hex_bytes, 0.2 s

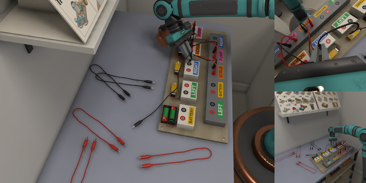R 224 768 812, 47 76 -45, -69 0 -72, 10. Camera 852, 0 78 63, 100 0 0

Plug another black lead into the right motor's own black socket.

7D380282D800800800F2E
